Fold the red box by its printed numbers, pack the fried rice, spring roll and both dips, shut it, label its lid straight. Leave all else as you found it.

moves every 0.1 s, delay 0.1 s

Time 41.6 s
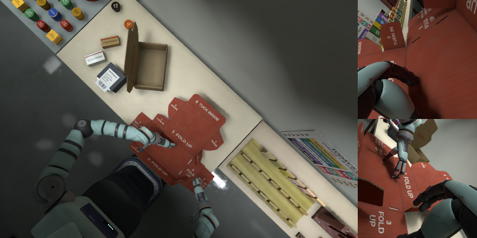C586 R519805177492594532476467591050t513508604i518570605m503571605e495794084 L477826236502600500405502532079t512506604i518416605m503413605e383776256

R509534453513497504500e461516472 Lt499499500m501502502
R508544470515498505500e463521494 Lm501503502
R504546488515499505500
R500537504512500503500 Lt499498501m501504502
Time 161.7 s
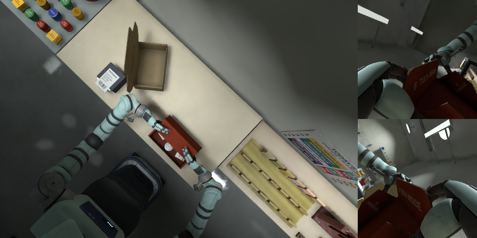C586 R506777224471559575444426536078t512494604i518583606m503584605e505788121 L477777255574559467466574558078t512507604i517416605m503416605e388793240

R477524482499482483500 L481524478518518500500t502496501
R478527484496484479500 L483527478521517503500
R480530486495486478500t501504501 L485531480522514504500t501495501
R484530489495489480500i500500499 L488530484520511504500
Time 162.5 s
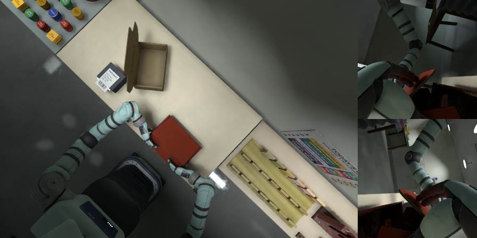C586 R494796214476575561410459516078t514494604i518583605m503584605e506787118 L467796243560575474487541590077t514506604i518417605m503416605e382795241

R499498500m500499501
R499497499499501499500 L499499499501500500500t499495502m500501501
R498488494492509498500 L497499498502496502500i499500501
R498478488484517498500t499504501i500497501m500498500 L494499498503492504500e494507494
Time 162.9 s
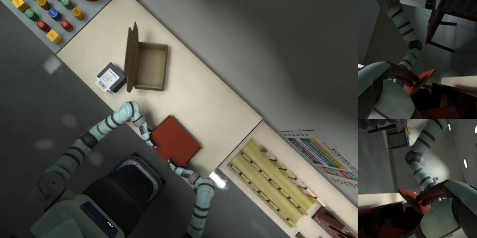C586 R494795214479577560410460520076t514496605i518584606m503584606e508785116 L467796243560576475487541590077t514506605i518416605m503416605e381795241

R497473486481521498500t499505501i500495501m500498500 L493498497504490505500t499494501
R498474488480521497500 L494498497505491505500t499495501i500503500
R503478498480521496500t500504501m500498500 L495497498505491506500t500495501i500505501m501504500
R510483510480520495500t500495499i500504499m500501500 L496497498505491506500
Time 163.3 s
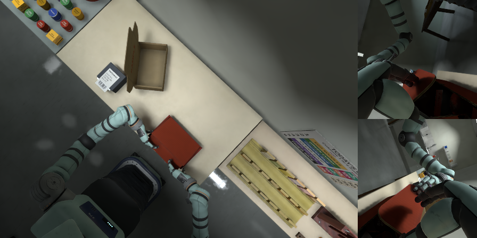C586 R494785208499592538421476556068t513500606i518579606m503582606e518770113 L464795242557581488471533590074t513502605i517417606m503414605e377798239

R518490526479519494500 L497497498505491506500m500503500
R523497540479519492500 L496497498505492506500t500497500i500502500m500503500
R520504545480519490500 L496496497505492506500t500496500i500503500
R514510544481520489500 L497496497505491505500t500496500i500503500m500504500
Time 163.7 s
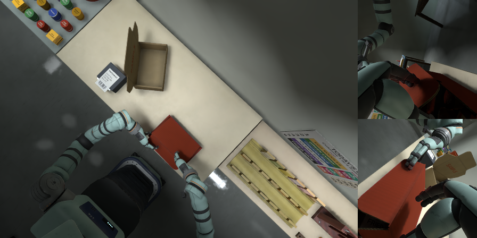C586 R504783220515599506441505580075t513495605i518583606m503583606e520754134 L462795242550587502457523587068t513498606i517421607m503415605e375797240

R505519540482520487500 L497496496505491505500t500508498i500495498m500501500
R498527539483520486500 L497496496506492506500e502498502
R495531540484521486500 L498495496506492506500i500494499
R495533539486520487500 L499495496505492506500
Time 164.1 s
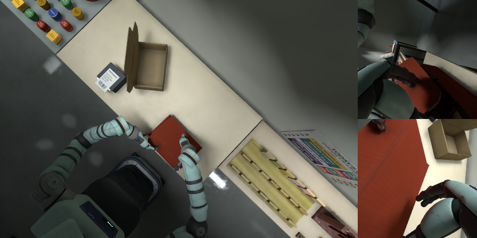C586 R507793238529591471471537588076t513495605i518583606m503583606e506748162 L461793241541590515444512582074t513503605i517418605m503416605e375796241

R493532529493514490500 L499496495505492506500t500501500m500501501
R491530518500507493500 L499496495505492506500
R493519508503501497500 L501498497503495504500m500502501
R495508500503497500500 L502501499
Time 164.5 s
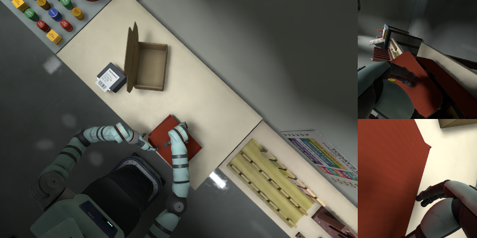C586 R505805249534584457493548588076t513495605i517583605m503583606e491750175 L460792240531591526434501575077t513505604i517416605m504415605e376794244

R497502497502497500500 L503504501m500502500
R498501498 L504506503m500502500
R498501498501499501500 L504507504
R498501498502500501500i502500500 L504508504
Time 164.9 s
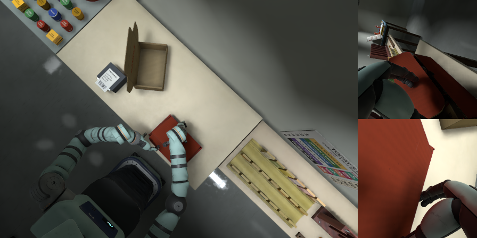C586 R504806249535585460491545589077t513494605i516584605m503583606e493751173 L462794241531592526434501575076t513505604i517416605m504416605e376795243

R499501497503502501500t500501499 L502510501
R499502496505503502500 L499514498m498502501e498510488
R499502495506503503500i502500500 L497517497
R499502494507503503500 L497518496
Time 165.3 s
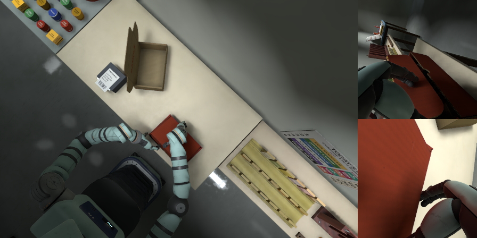C586 R504807249533587464493541591076t512495604i517584605m503583606e496752171 L462799241531592526434501575076t513505604i517416605m505416605e376797240

L498512497
Ri502498500 Lm498501500
Ri502497501
Lm498501500
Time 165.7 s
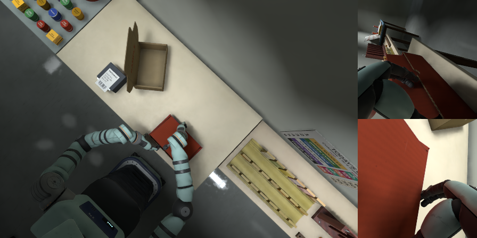C586 R504807248530590468495535594076t512495604i517585605m503583606e499753168 L461804240530592526434501575076t513505604i517416605m504417605e373800237

R499500498501500501500t501500501i502497501 L499498498
R501501498502502501500 L492496492m498501500
R503502498504504501500 L486494487500499501500
R504503497508505502500t502502501i501498501 L485490490495497506500m500499500
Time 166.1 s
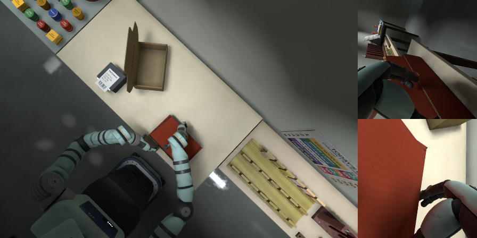C586 R505808248529591470498532595078t511493604i519583605m503583606e500753167 L458803238530592527433500574076t513505604i517416605m502417605e371800237

R503504495511506502500i499500500 L487488496489494511500m501499500e501485520
R502505495511504502500i499501500 L491487501488494512500e504482521
R502505496509502502500t503504501 L494486504491496509500
R501504497508501501500t503505501i499501500 L495485506492497507500
